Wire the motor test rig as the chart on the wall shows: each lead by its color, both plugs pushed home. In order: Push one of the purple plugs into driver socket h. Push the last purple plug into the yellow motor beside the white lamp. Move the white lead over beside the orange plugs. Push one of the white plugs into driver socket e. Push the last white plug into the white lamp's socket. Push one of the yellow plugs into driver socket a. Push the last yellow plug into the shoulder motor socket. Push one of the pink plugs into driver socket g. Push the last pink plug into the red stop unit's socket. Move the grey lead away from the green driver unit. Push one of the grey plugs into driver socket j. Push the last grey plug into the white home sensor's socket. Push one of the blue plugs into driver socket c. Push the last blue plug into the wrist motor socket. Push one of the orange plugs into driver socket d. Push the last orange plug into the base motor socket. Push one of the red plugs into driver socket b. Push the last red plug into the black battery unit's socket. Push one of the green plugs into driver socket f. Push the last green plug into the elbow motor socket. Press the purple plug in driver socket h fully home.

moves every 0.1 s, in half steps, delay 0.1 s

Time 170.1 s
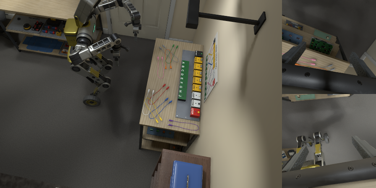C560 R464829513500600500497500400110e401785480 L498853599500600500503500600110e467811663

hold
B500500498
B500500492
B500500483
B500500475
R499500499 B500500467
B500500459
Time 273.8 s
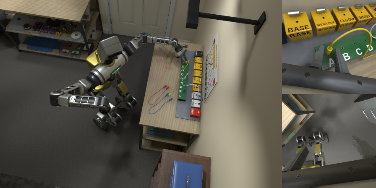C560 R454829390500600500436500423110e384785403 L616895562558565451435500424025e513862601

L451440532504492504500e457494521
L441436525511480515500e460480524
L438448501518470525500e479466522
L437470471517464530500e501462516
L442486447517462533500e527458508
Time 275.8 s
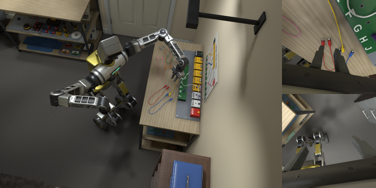C560 R454829390500600500436500423110e384785403 L578885503474595485551501414025e552819571

L480516423478462529500
L480524426474462527500
L482538437475466523500
L489554456478470518500
L495550474484480512500
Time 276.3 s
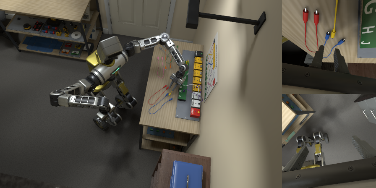C560 R454829390500600500436500423110e384785403 L573893484461581456576501435025e555825565

L499526493491490505500
L499506499
hold
hold
hold
L500524500
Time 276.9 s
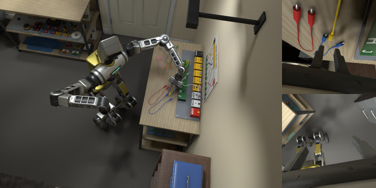C560 R454829390500600500436500423110e384785403 L573898482462577448581500441025e555829565

L500546500501500499500
L500550500
L500538500e503508489
L500520500
hold
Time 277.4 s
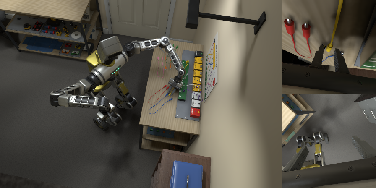C560 R454829390500600500436500423110e384785403 L573906482462577449581500441025e556832563

hold
hold
L496510498
L496514498
hold
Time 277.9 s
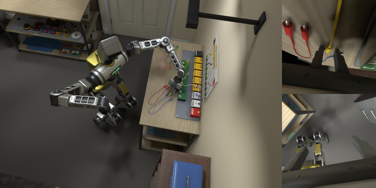C560 R454829390500600500436500423110e384785403 L573907482462577448581500441025e556832562

L496514498
hold
hold
L496514498501500499474
hold
hold
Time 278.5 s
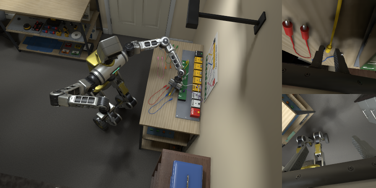C560 R454829390500600500436500423110e384785403 L573907482462577448581500441025e556832562

hold
hold
hold
L497470500506502495500
L501426504513502491500
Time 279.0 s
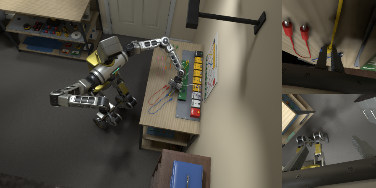C560 R454829390500600500436500423110e384785403 L573907482462577449581500441011e556832562

L514386512522504482500
L525380526531506477500
L544384544536508472500
L559396563539508469500e490436495
L575414578541508468500e490444493
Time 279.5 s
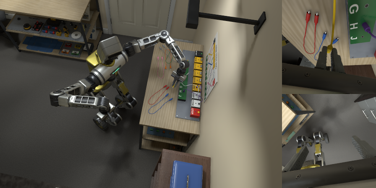C560 R454829390500600500436500423110e384785403 L580878489477593471577499437011e554818565

L586430589539508466500e493464496
L594446598539508466500e496484498
L600458604541508465500
L602468607540508463500
L602474607540508463500
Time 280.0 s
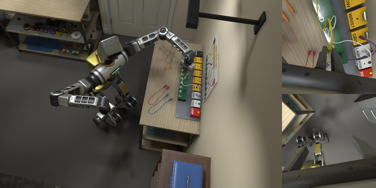C560 R454829390500600500436500423110e384785403 L603863514507600507573500431011e552809565

L604484608537508463500e501510510
L605494607537508463500e502526514
L602512607535508462500
L595532600535508462500e502540517
L576566579535508462500
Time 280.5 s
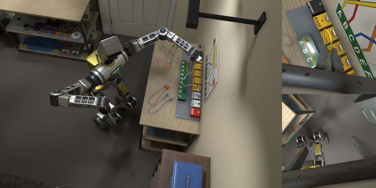C560 R454829390500600500436500423110e384785403 L630861542539585536568500426011e552813567

L555596556531506466500e504556510
L531604534522506474500
L514594517512504483500
L504556504
L500520500501502499500
